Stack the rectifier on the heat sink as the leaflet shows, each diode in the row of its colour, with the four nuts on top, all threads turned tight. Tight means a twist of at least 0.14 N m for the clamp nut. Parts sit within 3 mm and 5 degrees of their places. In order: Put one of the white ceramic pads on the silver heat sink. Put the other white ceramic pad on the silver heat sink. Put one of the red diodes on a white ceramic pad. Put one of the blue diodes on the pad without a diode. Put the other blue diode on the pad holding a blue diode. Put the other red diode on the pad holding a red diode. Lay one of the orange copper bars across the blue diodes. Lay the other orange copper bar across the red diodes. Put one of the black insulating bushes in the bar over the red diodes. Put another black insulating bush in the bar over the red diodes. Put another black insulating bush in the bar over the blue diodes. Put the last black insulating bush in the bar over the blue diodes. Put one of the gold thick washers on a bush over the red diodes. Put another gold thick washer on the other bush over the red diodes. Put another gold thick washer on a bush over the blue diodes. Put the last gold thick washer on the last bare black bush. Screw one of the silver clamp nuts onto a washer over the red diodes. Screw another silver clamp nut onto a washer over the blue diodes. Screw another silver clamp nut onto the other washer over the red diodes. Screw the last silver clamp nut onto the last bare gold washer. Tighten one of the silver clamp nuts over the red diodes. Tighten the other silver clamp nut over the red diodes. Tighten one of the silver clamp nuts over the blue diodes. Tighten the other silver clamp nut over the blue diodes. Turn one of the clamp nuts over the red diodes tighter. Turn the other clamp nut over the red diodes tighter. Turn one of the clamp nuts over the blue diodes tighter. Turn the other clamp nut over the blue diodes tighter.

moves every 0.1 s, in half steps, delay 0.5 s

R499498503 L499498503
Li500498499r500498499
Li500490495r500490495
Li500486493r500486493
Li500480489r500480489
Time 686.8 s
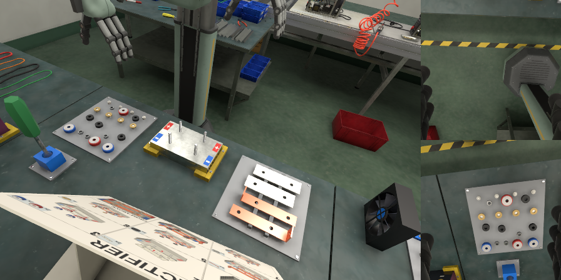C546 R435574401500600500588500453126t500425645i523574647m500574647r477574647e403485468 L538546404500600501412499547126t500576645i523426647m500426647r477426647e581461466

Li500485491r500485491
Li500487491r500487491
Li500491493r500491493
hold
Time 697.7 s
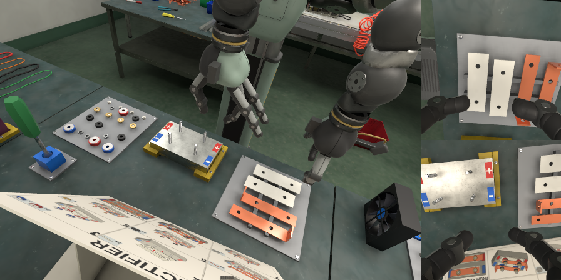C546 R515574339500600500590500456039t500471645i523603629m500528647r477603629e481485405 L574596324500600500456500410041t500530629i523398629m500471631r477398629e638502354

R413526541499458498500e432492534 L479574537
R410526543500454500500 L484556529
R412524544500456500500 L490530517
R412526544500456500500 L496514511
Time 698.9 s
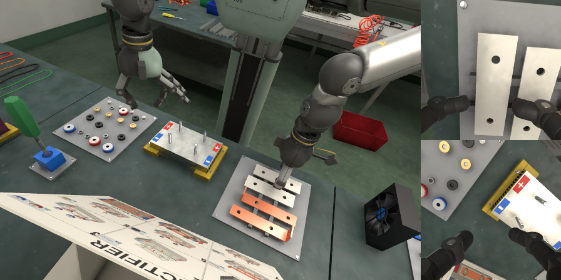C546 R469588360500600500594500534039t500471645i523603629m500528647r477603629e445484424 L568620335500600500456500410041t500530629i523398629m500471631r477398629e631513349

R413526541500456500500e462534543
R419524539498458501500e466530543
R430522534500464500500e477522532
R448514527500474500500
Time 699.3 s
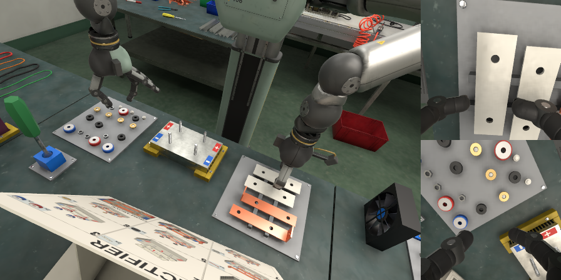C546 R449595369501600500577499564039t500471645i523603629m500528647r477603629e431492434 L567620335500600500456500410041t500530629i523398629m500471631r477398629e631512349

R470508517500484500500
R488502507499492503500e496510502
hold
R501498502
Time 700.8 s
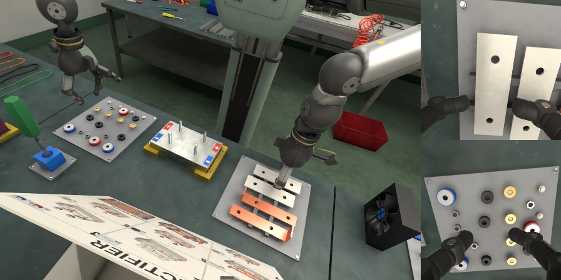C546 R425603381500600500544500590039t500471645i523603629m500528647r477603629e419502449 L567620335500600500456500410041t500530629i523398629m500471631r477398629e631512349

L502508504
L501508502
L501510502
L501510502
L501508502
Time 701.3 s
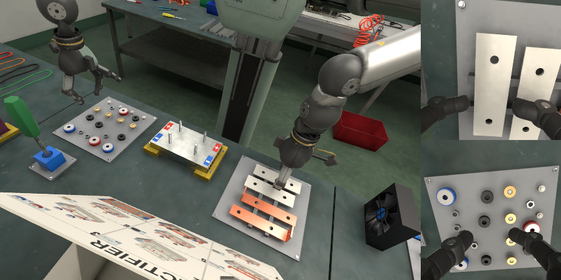C546 R425603381500600500544500590039t500471645i523603629m500528647r477603629e419502449 L567621335500600500456500410041t500530629i523398629m500471631r477398629e631512349

L501508502
hold
hold
Lt500498501m500502500
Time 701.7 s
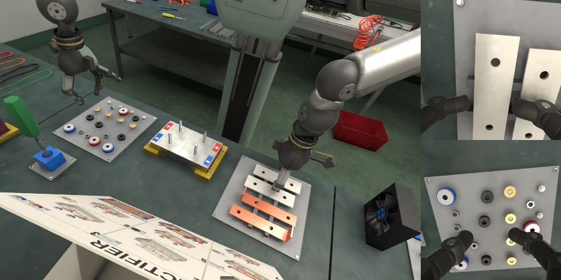C546 R425603380500600500544500590039t500471645i523603629m500528647r477603629e419502449 L567623335500600500456500410041t500530629i523398629m500471631r477398629e630514348

Lt500495501m500505500
Lm500505500
Lt500496500m500505500
Lt500499500
Lt500500499i500501501m500504498r500501501
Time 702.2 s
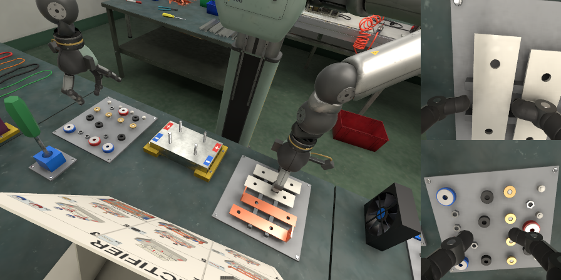C546 R425603381500600500544500590039t500471645i523603629m500528647r477603629e419502449 L567624335500600500456500410041t500530629i523398629m500471631r477398629e630514348

Lt500499499i500505504m500505498r500505504
Li500506505r500506505
Lt500497499i500506505m500505498r500506505
Li500506505r500506505
Li500506505r500506505
L501498502
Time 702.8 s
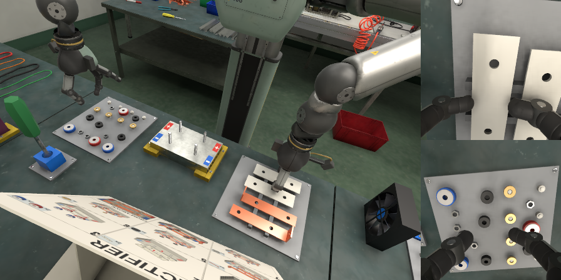C546 R425603381500600500544500590039t500471645i523603629m500528647r477603629e419502449 L567624335500600500456500410033t500527629i523398630m500476631r477398630e630515348

L501488502i500501501r500501501
L499472503
L492448506
L483428512
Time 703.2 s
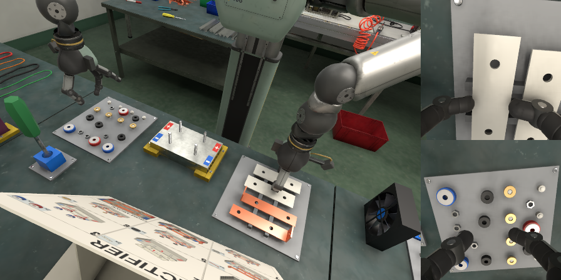C546 R425603381500600500544500590039t500471645i523603629m500528647r477603629e419502449 L567625335500600500456500410033t500527629i523404635m500476630r477404635e630515348

L463426520
L439434530e447462492
L419460539e426474486
L408484544e412488483
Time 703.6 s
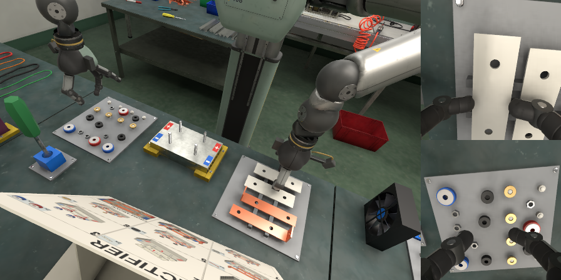C546 R425603380500600500544500590039t500471645i523603629m500528647r477603629e419502449 L567622335500600500456500410033t500527629i523408638m500476630r477408638e631513349

L407498546e407496486
L407498546
L407500546
L409498546
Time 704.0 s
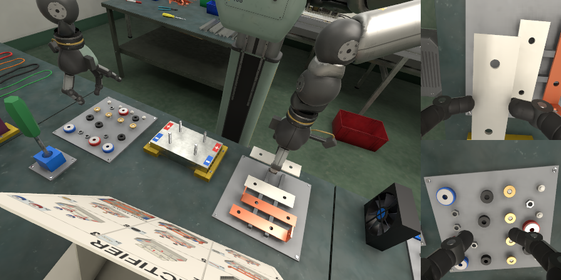C546 R425602381500600500544500590039t500471645i523603629m500528647r477603629e419502449 L559607339500600500456500410033t500527629i523408638m500476630r477408638e626506349

L407498546
L409498546e402502516
L414500543
L425502539
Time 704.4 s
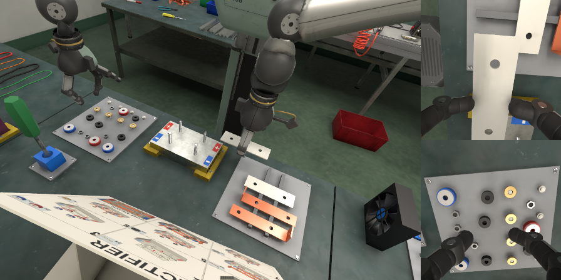C546 R424603380500600500544500590039t500471645i523603629m500528647r477603629e419502449 L541606348500600500456500410033t500527629i523408638m500476630r477408638e606504346

L446506527
L471508514
L490506507
hold
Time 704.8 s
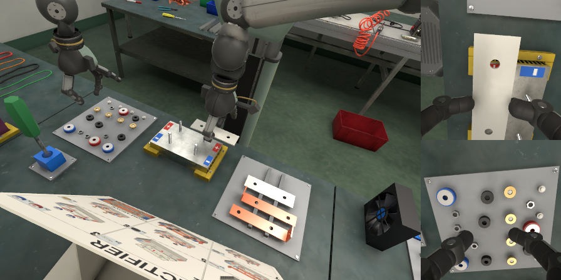C546 R424603381500600500544500590039t500471645i523603629m500528647r477603629e419502449 L517606359501600500456500410033t500527629i523408638m500476630r477408638e584505347

hold
hold
hold
hold
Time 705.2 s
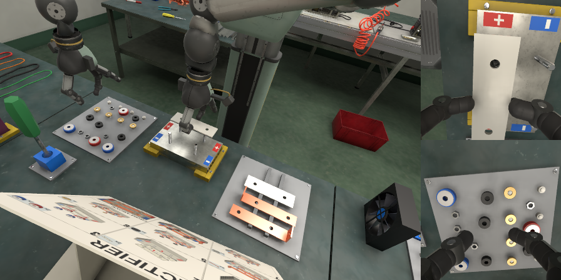C546 R424603381500600500544500590039t500471645i523603629m500528647r477603629e419502449 L504607365501600500456500410033t500527629i523408638m500476630r477408638e571507351

hold
L504498500
hold
hold
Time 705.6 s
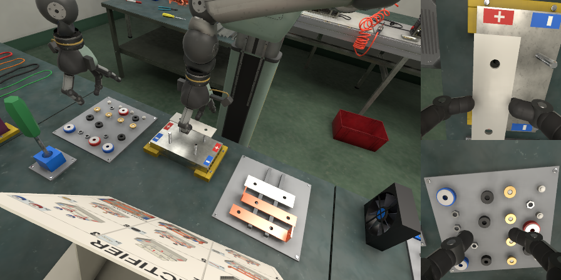C546 R424603381500600500543500590039t500471645i523603629m500528647r477603629e419502449 L504607365500600500456500410033t500527629i523408638m500476630r477408638e571507351

hold
L502500499
L504504498
L504506498
L502508499500498500500
L503508501
L503508501
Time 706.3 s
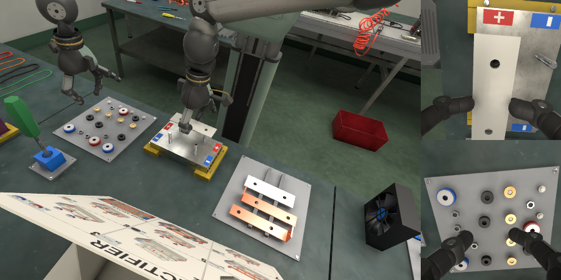C546 R424603381500600500544500590039t500471645i523603629m500528647r477603629e419502449 L504607365500600500456500410033t500527629i523408638m500476630r477408638e571507351

L503508501
L503510501
L503510501
L503510501
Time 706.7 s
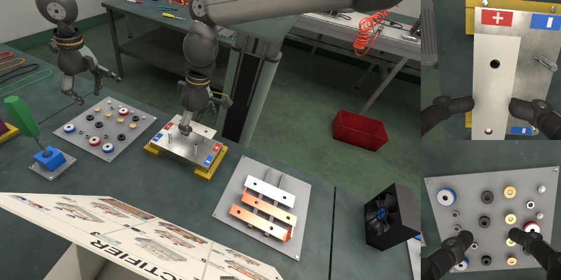C546 R424603381500600500544500590039t500471645i523603629m500528647r477603629e419502449 L504609364500600500457500410033t500527629i523408638m500476630r477408638e571508351

L504510500
L504508500
L503508501
L503508501
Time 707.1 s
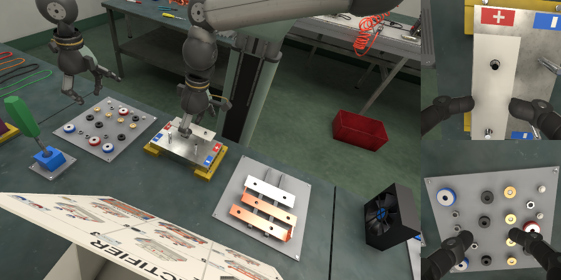C546 R424603381500600500544500590039t500471645i523603629m500528647r477603629e419502449 L504611364500600500457500410033t500527629i523408638m500476630r477408638e571510351

L503508501
L503510501
L503510501
L503510501
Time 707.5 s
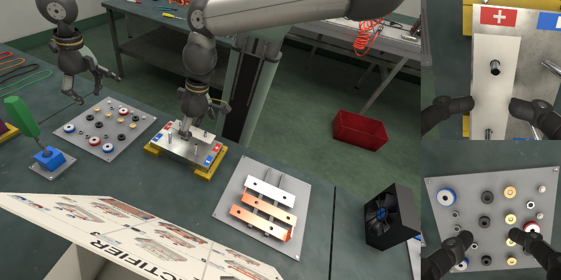C546 R424603381500600500544500590039t500471645i523603629m500528647r477603629e419502449 L504614364500600500457500410033t500527629i523408638m500476630r477408638e570511350

L503508501
L503506501
L503504501
hold
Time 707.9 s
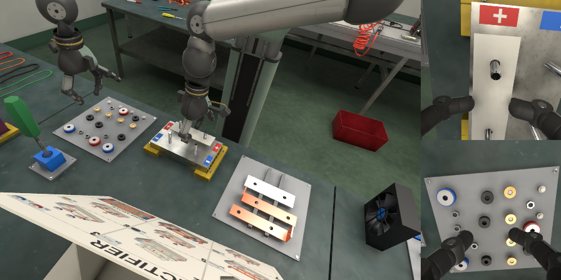C546 R424603381500600500544500590039t500471645i523603629m500528647r477603629e419502449 L504616364500600500457500410033t500527629i523408638m500476630r477408638e570513350

hold
hold
Lt500498499m500503499
Lt500501500m500501500
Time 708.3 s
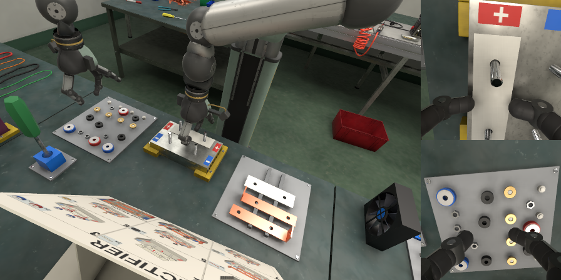C546 R424603381500600500544500590039t500471645i523603629m500528647r477603629e419502449 L504619364500600500457500410033t500527629i523408638m500476630r477408638e570514350

Lm500499500
hold
Lt500502500i500498499m500497500r500498499
Lt500502500i500494495m500496500r500494495
Lt500502500
Li500493494r500493494
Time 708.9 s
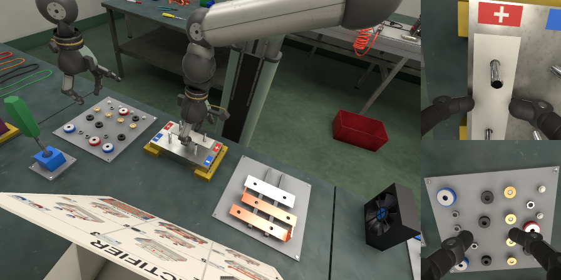C546 R424603381500600500544500590039t500471645i523603629m500528647r477603629e419502449 L504619364500600500457500410033t500527629i523408638m500476631r477408638e569515350

Li500494495r500494495
hold
L503496501
L503488501i500499499r500499499
L503472501
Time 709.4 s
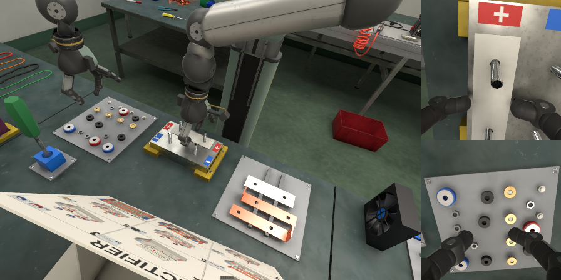C546 R424603381500600500544500590039t500471645i523603629m500528647r477603629e419502449 L504619364500600500457500410039t500529629i523404635m500473631r477404635e569515350

L503454501
L513444494t500501500m500499500e517464499
L532442482e535456496
L552454465
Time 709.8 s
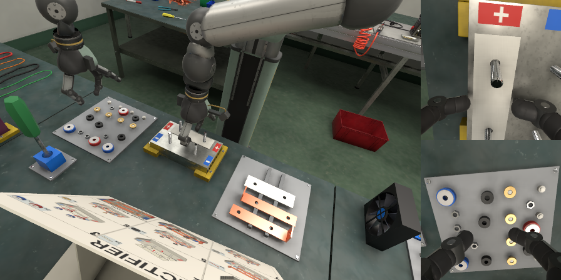C546 R424603381500600500544500590039t500471645i523603629m500528647r477603629e419502449 L504619364500600500457500410040t500530629i523398630m500472631r477398630e570514350

L574476449
L586496441
L590502440
L588500441
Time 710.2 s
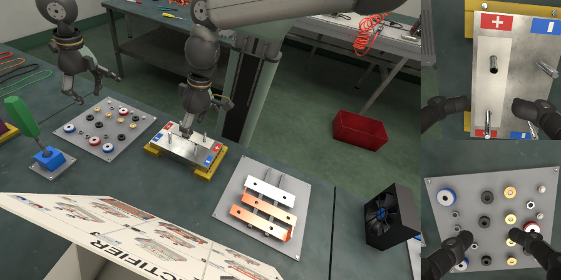C546 R424603381500600500544500590039t500471645i523603629m500528647r477603629e419502449 L506609363500600500457500410041t500530629i523398629m500471631r477398629e572509350

L588500441
L590500440e576496500
L586500441
L584508442
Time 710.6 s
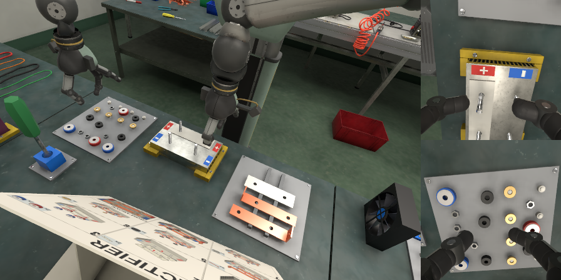C546 R425603380500600500544500590039t500471645i523603629m500528647r477603629e419502449 L522604352500600500457500410042t500530629i523398629m500471631r477398629e588504347

L582524443
L567542454
L548562469
L527562482
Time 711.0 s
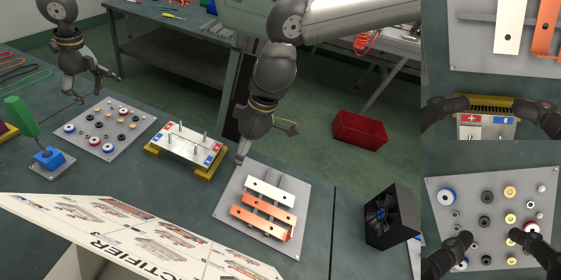C546 R425603381500600500544500590039t500471645i523603629m500528647r477603629e419502449 L539605340500600500457500410042t500531629i523398629m500471631r477398629e607504346

L514544492e494518496
L510524498
hold
hold
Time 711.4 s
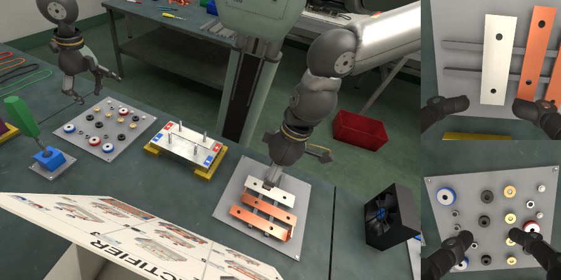C546 R425603381500600500544500590039t500471645i523603629m500528647r477603629e419502449 L557612327500600501457501410042t500531629i523398629m500471631r477398629e620507347

hold
hold
hold
hold
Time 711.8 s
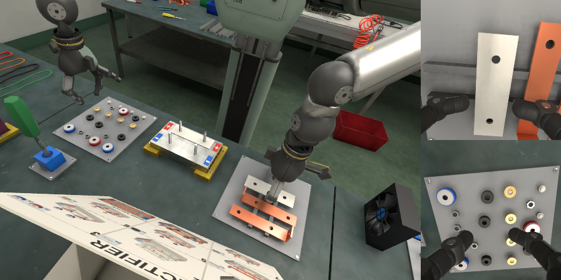C546 R425603380500600500544500590039t500471645i523603629m500528647r477603629e419502449 L560621325500600501457501410042t500531629i523398629m500471631r477398629e621512346

L499498503
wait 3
L500500500
L500504500500502500500
L501508502
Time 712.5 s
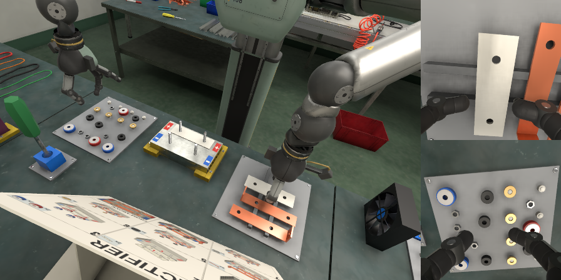C546 R425603380500600500544500590039t500471645i523603629m500528647r477603629e419502449 L560620325500600500457500410042t500531629i523398629m500471631r477398629e621512346

L501508502
L501508502
L501510502
L501510502
L501508502
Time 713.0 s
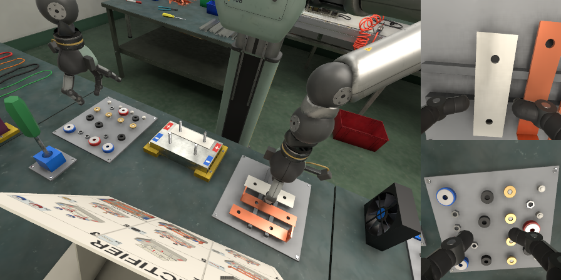C546 R425603381500600500544500590039t500471645i523603629m500528647r477603629e419502449 L559621325500600500456500410042t500531629i523398629m500471631r477398629e621512346

L501504502
hold
Lt500497500m500502500
Lt500494500m500505500
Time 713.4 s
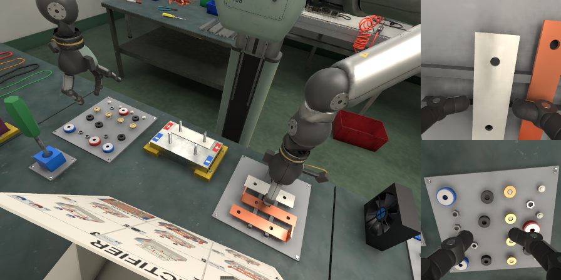C546 R425603381500600500544500590039t500471645i523603629m500528647r477603629e419502449 L559623325500600500456500410042t500531629i523398629m500471631r477398629e620513346

hold
Lm500505500
Lt500497500
Lt500501500i500501501m500503499r500501501
Lt500499499i500506505m500505498r500506505
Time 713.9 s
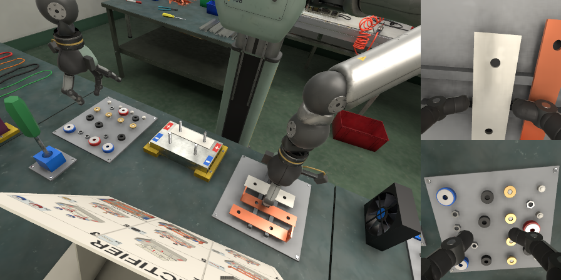C546 R425603381500600500544500590039t500471645i523603629m500528647r477603629e419502449 L559625325500600500456500410041t500530629i523398629m500471631r477398629e620514346

hold
Lt500497498i500506505m500505498r500506505
L501500502t500497499i500506505r500506505
Li500507505r500507505
L501498502i500505503r500505503
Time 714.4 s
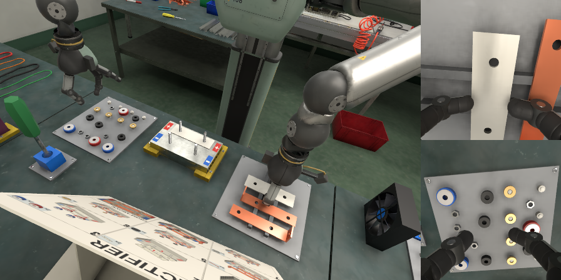C546 R425603381500600500544500590039t500471645i523603629m500528647r477603629e419502449 L559624325500600500456500410033t500526629i523398630m500475631r477398630e620514346

L501488502i500502501r500502501
L501472502i500503502r500503502
L499448503i500505503r500505503
L496428506500498500500
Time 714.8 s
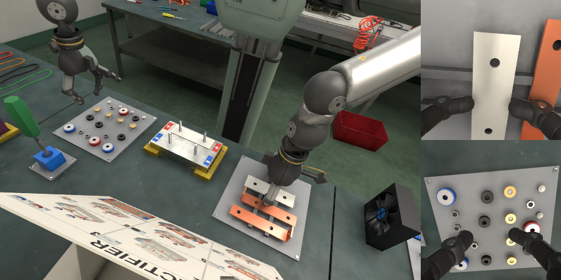C546 R425603381500600500544500590039t500471645i523603629m500528647r477603629e419502449 L559625325500600500456500410033t500527629i523405636m500476630r477405636e620514346

L488416507500492500500
L479420511500484500500
L471446513500460500500e478476501
L464476518500436500500e467492494
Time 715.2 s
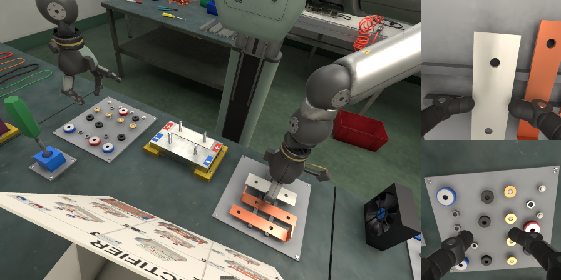C546 R425603380500600500544500590039t500471645i523603629m500528647r477603629e419502449 L559622324500600500456500410033t500527629i523410639m500476630r477410639e620513346

L457494521500426500500
L455498522502424499500
L453498522502426499500e450494495
L451498523500424500500e451490497
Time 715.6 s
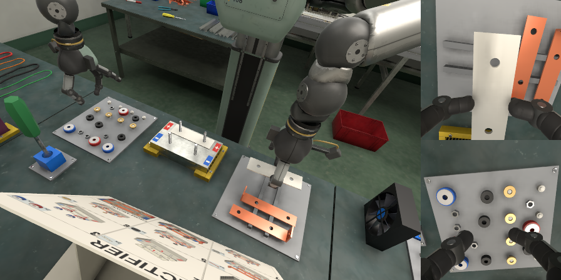C546 R425602381500600500544500590039t500471645i523603629m500528647r477603629e419502449 L556605326500600500462500408033t500527629i523414641m500476630r477414641e622505348

L453498522498424501500e455504496
L455498522500426500500e455500497
L455498522501426502500e452494501
L453498522501424502500e454504500
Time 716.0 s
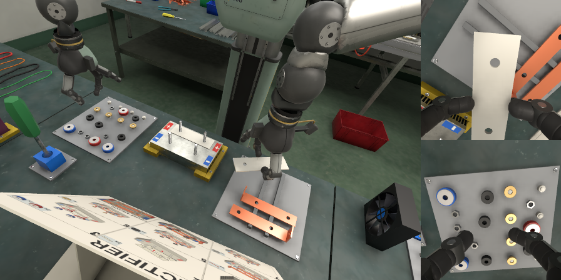C546 R425603380500600500544500590039t500471645i523603629m500528647r477603629e419502449 L547603330500600500513500401033t500527629i523414641m500476630r477414641e615505346

L453498522500424500500e452514499
L455498522500424500500e447502503
L453498522501424502500e450496506
L452498520501424502500e450502506
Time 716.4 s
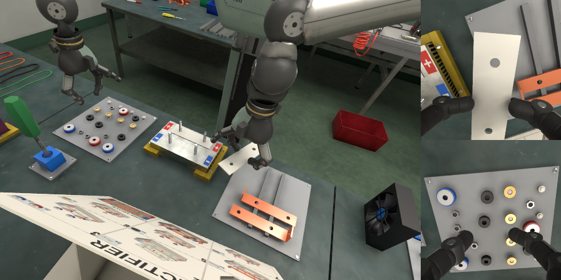C546 R425603381500600500544500590039t500471645i523603629m500528647r477603629e419502449 L535603335500600500570500429033t500527629i523414641m500476630r477414641e605504346

L455498522500424500500e449500509
L455498522500424500500e449504509
L455498522500424500500e452506510
L453498522501422502500e449500513
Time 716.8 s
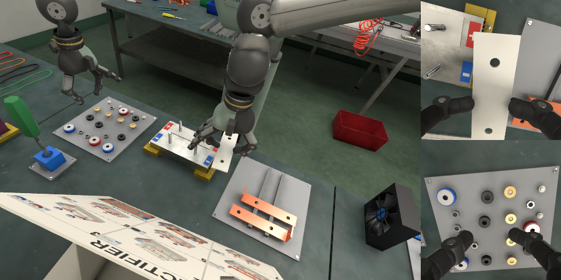C546 R425603380500600500544500590039t500471645i523603629m500528647r477603629e419502449 L524603339500600500598500479033t500527629i523414641m500476630r477414641e595504346

L455498522499426503500e451508512
L457498523498428501500e455518511
L459506522500436500500e456526510
L462512518501448502500e459524511
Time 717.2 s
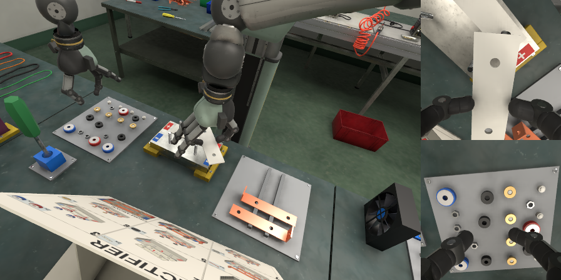C546 R424603381500600500544500590039t500471645i523603629m500528647r477603629e419502449 L514603344500600500593499536033t500527629i523414641m500476630r477414641e584504348

L473518514501470502500e469520509
L484520509500490500500e476522506
L493512505e485512504
Le494502502
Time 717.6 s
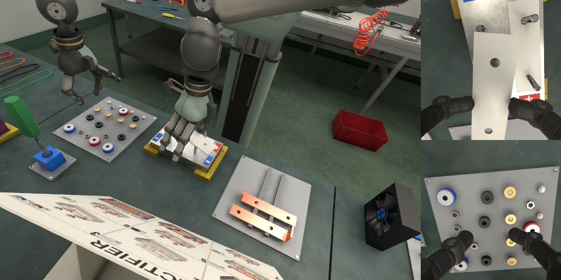C546 R424603381500600500544500590039t500471645i523603629m500528647r477603629e419502449 L503603348500600500560500580033t500527629i523414641m500476630r477414641e574506350

hold
hold
hold
R503498501
